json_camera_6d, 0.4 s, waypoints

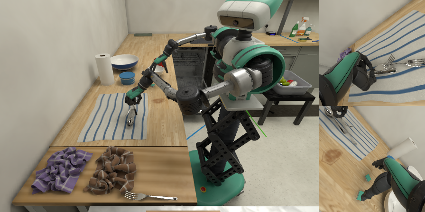R 1 -249 1262, 2 82 57, -97 16 -20, 96, tips 15 -12 123, 21 106 124, 4 106 125, -13 107 122, -28 104 102. L -158 -1 1016, -3 85 53, 96 -12 25, 0, tips 18 -37 106, 19 -53 108, 7 -44 65, -10 -42 58, -22 -41 52. Base. Camera 1557, -1 -82 -57
{"right": {"position": [0.001, -0.249, 1.262], "rotation": [0.253, 0.549, -0.796, -0.967, 0.157, -0.200], "gripper": 0.096, "thumb": [0.015, -0.012, 0.123], "index": [0.021, 0.106, 0.124], "middle": [0.004, 0.106, 0.125], "ring": [-0.013, 0.107, 0.122], "little": [-0.028, 0.104, 0.102]}, "left": {"position": [-0.158, -0.001, 1.016], "rotation": [-0.269, -0.520, 0.811, 0.962, -0.116, 0.245], "gripper": 0.000, "thumb": [0.018, -0.037, 0.106], "index": [0.019, -0.053, 0.108], "middle": [0.007, -0.044, 0.065], "ring": [-0.010, -0.042, 0.058], "little": [-0.022, -0.041, 0.052]}, "base": [0.000, 0.000, 0.000]}

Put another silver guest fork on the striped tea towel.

{"right": {"position": [0.001, -0.249, 1.262], "rotation": [0.253, 0.549, -0.797, -0.967, 0.157, -0.199], "gripper": 0.096, "thumb": [0.015, -0.012, 0.123], "index": [0.021, 0.106, 0.124], "middle": [0.004, 0.106, 0.125], "ring": [-0.013, 0.107, 0.122], "little": [-0.028, 0.104, 0.102]}, "left": {"position": [-0.173, -0.028, 1.074], "rotation": [-0.088, -0.537, 0.839, 0.995, -0.017, 0.093], "gripper": 0.000, "thumb": [0.018, -0.041, 0.104], "index": [0.020, -0.050, 0.106], "middle": [0.007, -0.044, 0.065], "ring": [-0.011, -0.042, 0.058], "little": [-0.022, -0.041, 0.052]}, "base": [0.000, 0.000, 0.000]}
